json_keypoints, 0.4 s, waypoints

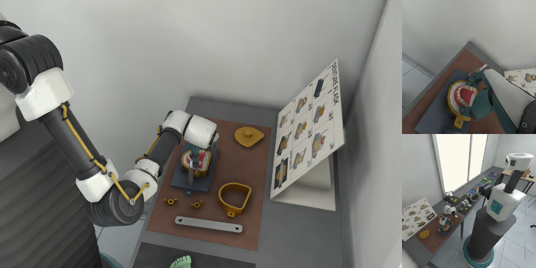R 399 -341 57, 0 4 -100, 93 38 1, 52, tips 15 13 124, 24 78 125, 6 83 125, -10 43 56, -22 42 51. Base. Camera -434 -822 999, 65 37 -66, 52 -85 4
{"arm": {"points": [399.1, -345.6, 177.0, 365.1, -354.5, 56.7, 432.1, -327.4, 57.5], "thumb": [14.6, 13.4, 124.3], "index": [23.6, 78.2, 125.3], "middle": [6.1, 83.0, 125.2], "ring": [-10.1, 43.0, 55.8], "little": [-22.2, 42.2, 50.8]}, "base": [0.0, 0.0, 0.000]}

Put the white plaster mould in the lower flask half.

{"arm": {"points": [399.2, -345.9, 178.8, 371.4, -352.3, 58.6, 426.3, -330.0, 59.3], "thumb": [14.1, 13.4, 124.3], "index": [23.5, 78.1, 126.3], "middle": [6.1, 81.9, 125.2], "ring": [-10.2, 43.2, 55.7], "little": [-21.4, 41.3, 50.9]}, "base": [0.1, -0.1, 0.000]}
